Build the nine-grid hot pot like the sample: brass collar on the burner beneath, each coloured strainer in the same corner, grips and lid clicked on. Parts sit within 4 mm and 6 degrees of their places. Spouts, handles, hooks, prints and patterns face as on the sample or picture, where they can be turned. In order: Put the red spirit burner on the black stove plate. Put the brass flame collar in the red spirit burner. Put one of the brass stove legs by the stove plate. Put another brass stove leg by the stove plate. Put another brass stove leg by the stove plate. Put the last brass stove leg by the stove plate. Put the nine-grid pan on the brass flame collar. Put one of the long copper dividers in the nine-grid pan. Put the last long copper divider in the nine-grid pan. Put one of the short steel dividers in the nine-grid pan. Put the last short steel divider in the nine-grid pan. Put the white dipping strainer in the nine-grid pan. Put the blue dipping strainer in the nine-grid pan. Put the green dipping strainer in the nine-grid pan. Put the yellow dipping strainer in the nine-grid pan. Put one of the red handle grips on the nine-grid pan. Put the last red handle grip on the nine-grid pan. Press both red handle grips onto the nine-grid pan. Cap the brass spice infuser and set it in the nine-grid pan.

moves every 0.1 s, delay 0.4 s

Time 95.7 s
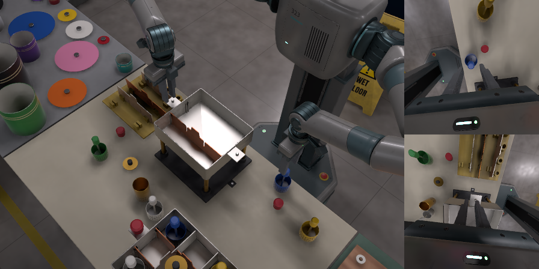C556 R472769475503600502571497570019e448702556 L573793420500600500429499430050e630694366

R466547549e509516542
R467547548501499500500
R471541541501500500500
R478533533
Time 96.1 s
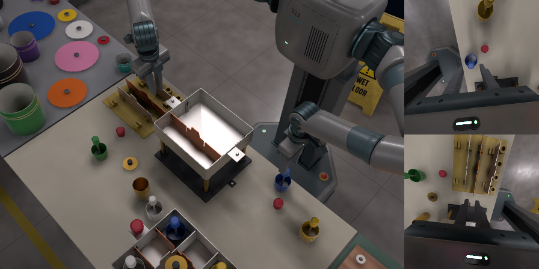C556 R459781492504600503571495570019e449709575 L573792420500600500429499430050e630694366

R485522522501500500500
R492512513
hold
hold
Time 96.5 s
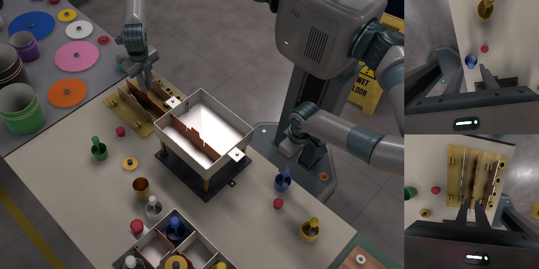C556 R449795507505600504571494570019e452714588 L573792420500600500429499430050e630694366

hold
hold
hold
hold
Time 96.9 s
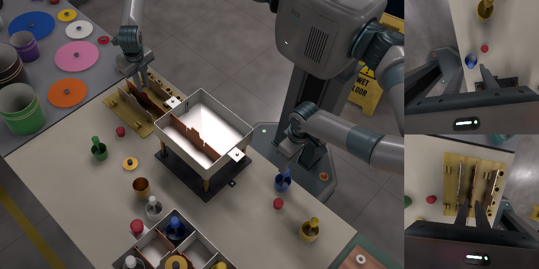C556 R445801512505600505571493570019e453716591 L573792420500600499429499430050e630694366

hold
R502498499
R502498498
hold
hold
R501499500
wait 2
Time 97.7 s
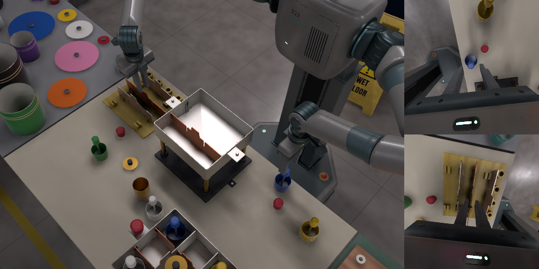C556 R445801512505600505571493570019e453716591 L573792420500600499429499430050e630694366

R501507501e499498496
R502514502
R502520502
R503523502
R502518501
R502512501
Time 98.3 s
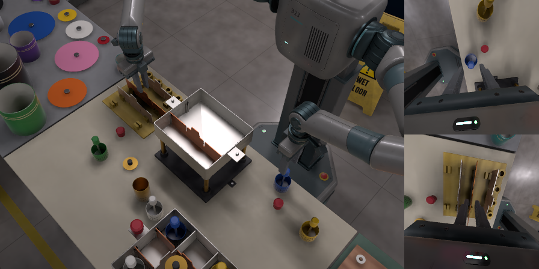C556 R445802512505600505571493570019e453716591 L573792420500600499429499430050e630694366

hold
hold
R501500500
R501500500500500500480
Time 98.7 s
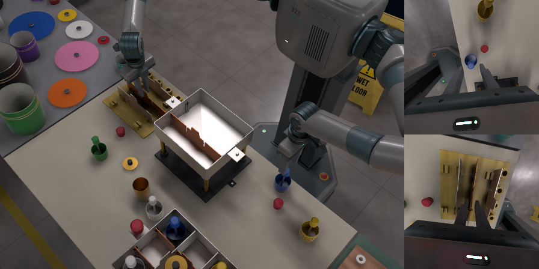C556 R445809512505600505571493570019e453717590 L573792420500600499429499430050e630693366

hold
hold
hold
hold
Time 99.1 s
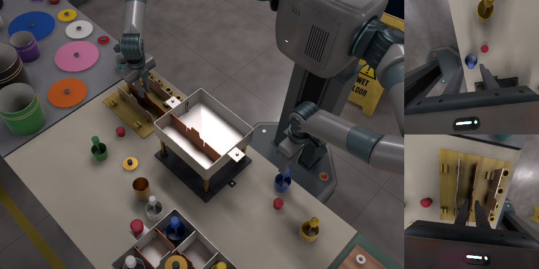C556 R445810512505600505571493570019e453718590 L573792420500600499429499430050e630693366

hold
R501490501
R501478500
R503460499
R505444498
R508432496
R510425493e500475499
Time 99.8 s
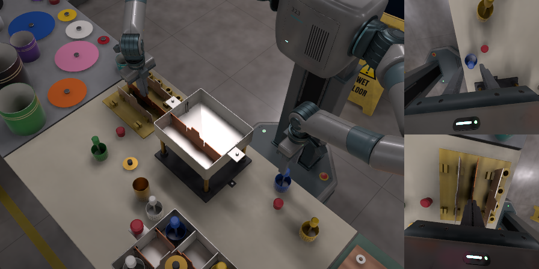C556 R445809512505600505571493570001e453718590 L573792420500600499429499430050e630693366

R512423491e498473495
R513423490500500501500e498473493
R516423488e497473488
R519425486e496474484
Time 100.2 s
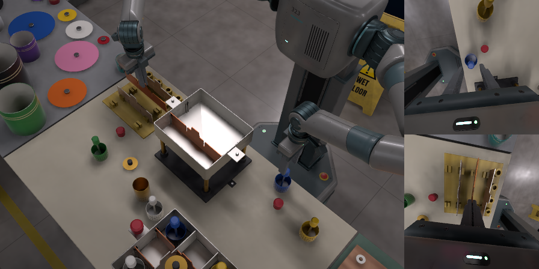C556 R446793512505600505571493570001e454713592 L573792420500600499429499430050e630693366

R526432479499500500500e495473476
R534443471499500501500e493475469
R544461462e492477459
R551476455499500501500e491481450
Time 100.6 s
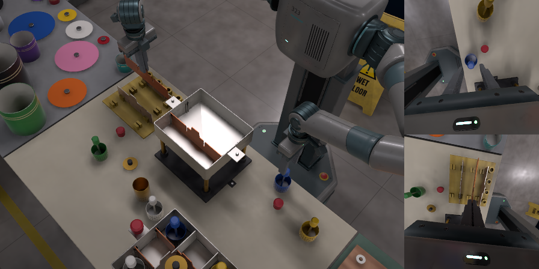C556 R450770508504600505571494570001e453705591 L573793420500600500429500430050e630693365

R556489451499500501500e492483442
R559494449498500501500
R560497449
R560498450
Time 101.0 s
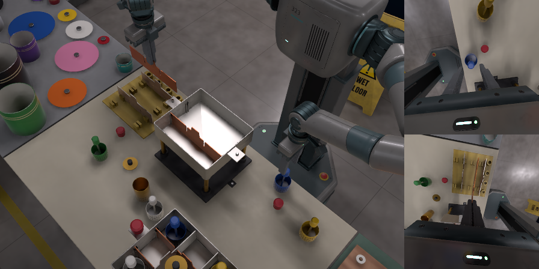C556 R460753499503600504571495570001e451697583 L573792420500600499429499430050e630693366

R560500449498500501500
R560503449e506489426
R560506449498500501500e510490425
R558508451e513493427
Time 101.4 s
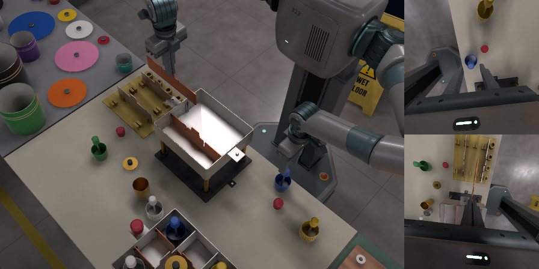C556 R477751484502600502571497570001e449692565 L573792420500600499429499430050e630693366

R552510456498500501500e515497433
R544511463e514502444
R531509475e512501460
R519506485e507503476
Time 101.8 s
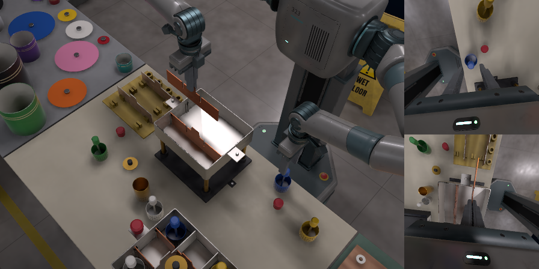C556 R495753468501600501571499570001e450689542 L573792419500600499429499430050e630693366

hold
hold
hold
hold
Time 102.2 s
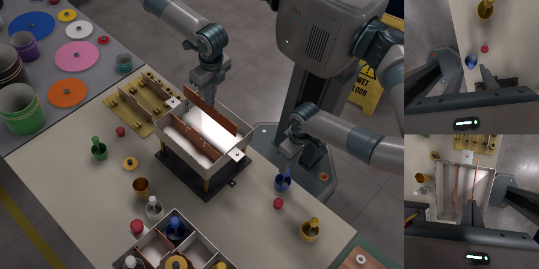C556 R508756456500600500571500570001e455688523 L573793419500600500429499430050e630693366

hold
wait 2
R500499502
hold
hold
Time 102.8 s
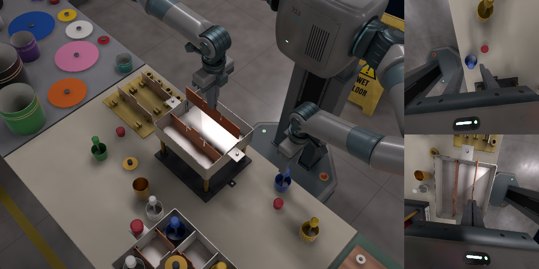C556 R510757455500600500571500570001e456688521 L573792419500600500429499430050e630693366

R500500502
R500503502
R500505502
R500506501
R500507501
R500507501
R500507501
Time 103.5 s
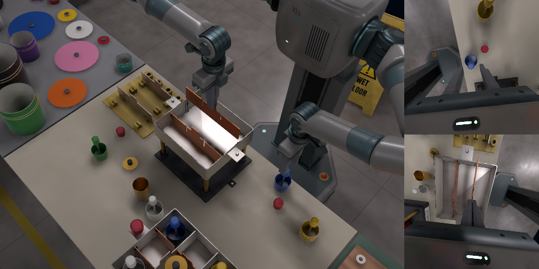C556 R510757455500600500571500570001e456688521 L573792419500600500429499430050e630693366

R500506501
R501506501
R501506501
R501507501
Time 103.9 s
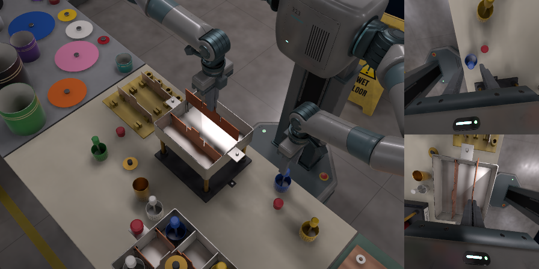C556 R509760455500600500571500570001e455690521 L573792419500600500429499430050e630693366

R501507501
R501507502
R501507502
R500507501
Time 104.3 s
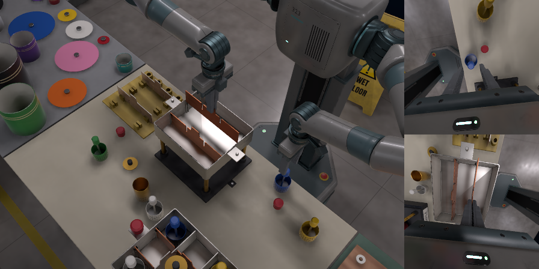C556 R509762455500600500571500570001e455691521 L573792419500600500429499430050e630693366

R500507501
R500506501
R500506501
R501506501
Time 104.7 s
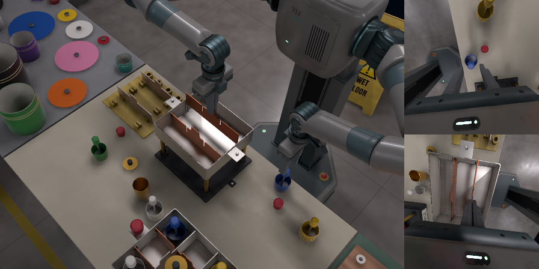C556 R510765455500600500571500570001e455693520 L573792419500600500429499430050e630693366

R501507502
R501507502
R500507501
R500507501
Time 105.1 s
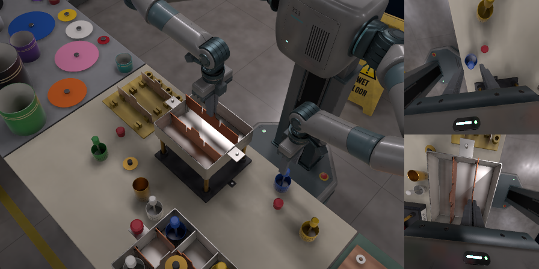C556 R509767455500600500571500570001e455695520 L573792419500600500429499430050e630693366

R500507501500501500500
R500507501
R501506501
R501506501
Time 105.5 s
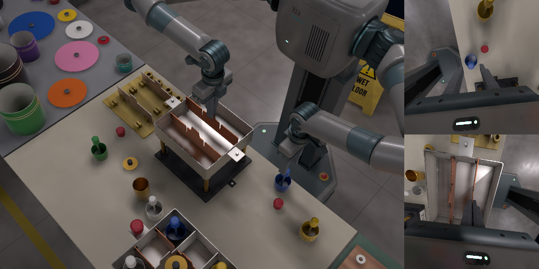C556 R509770455500600500571500570001e455696520 L573792419500600500429499430050e630693366

R501507501
R501507501
R500507501
R500507501
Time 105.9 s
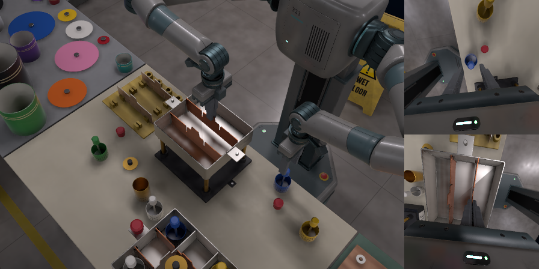C556 R509772455500600500572500570001e454698520 L573792419500600500429499430050e630693366

R500506502
R500504502
hold
hold
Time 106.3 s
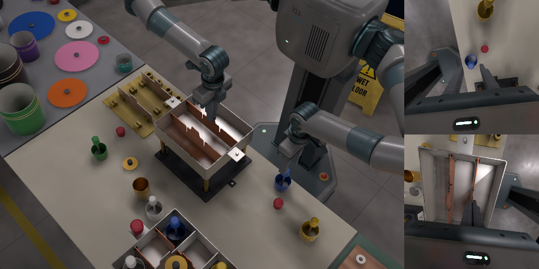C556 R509775455500600500572500570001e454700519 L573792419500600500429499430050e630693366

R500499501
hold
hold
hold
hold
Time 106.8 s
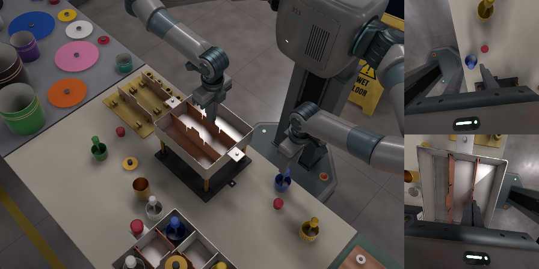C556 R509776455500600500572500570001e454701519 L573792419500600500429499430050e630693366

hold
R501499501500500500515
hold
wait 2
R500496501
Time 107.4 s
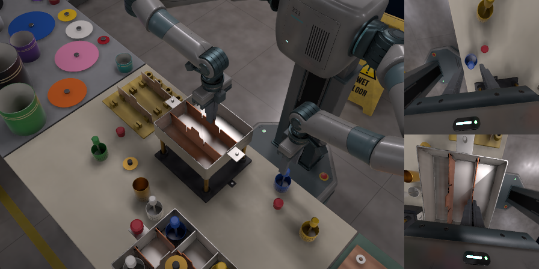C556 R509776455500600500572500570001e454701519 L573792419500600500429499430050e630693366

R500488501
R495479505
R482472514
R467471525
R452478535
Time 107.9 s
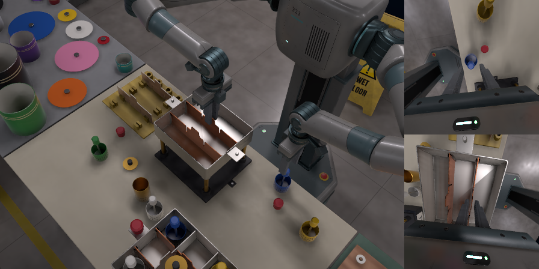C556 R509776455500600500572500570016e454701519 L573792419500600500429499430050e630693366

R443487541
R438496544500499500500e488504570
R437503545500499501503e491506571
R438510544
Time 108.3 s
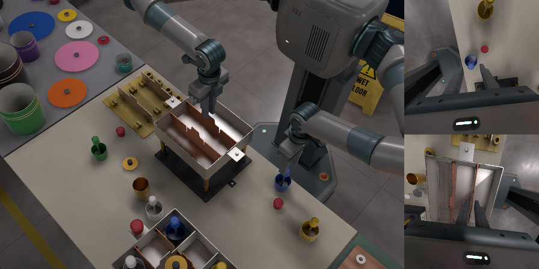C556 R505769458500600500572500570016e453697525 L573793419500600500429499430050e630693366

R439517543
R440524542
R442529542
R443534541
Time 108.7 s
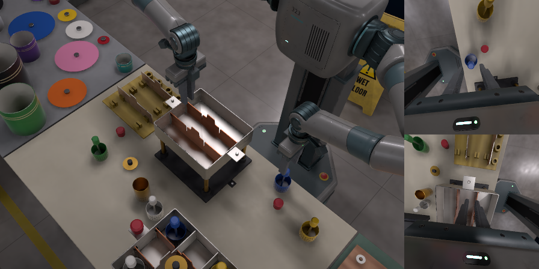C556 R487766470500600499571500570019e448697546 L573792420500600500429499430050e630693366

R445538540e506518544
R447542538
R449544536
R450544535
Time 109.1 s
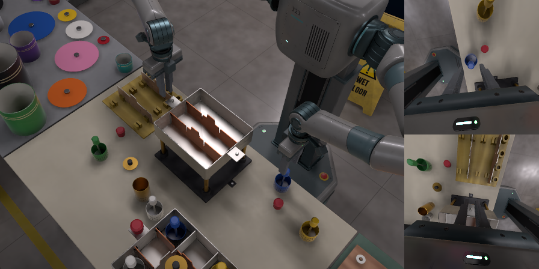C556 R468773483500600499571500570019e448703566 L573792420500600500429499430050e630693365

R453543533
R459539530
R468530523
R480519515
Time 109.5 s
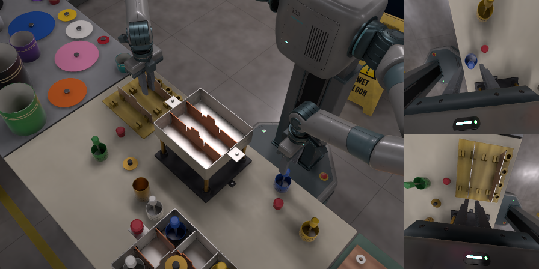C556 R451785495500600500571500570019e450709580 L573792420500600500429499430050e630694366

R489510508
R496504504
hold
hold
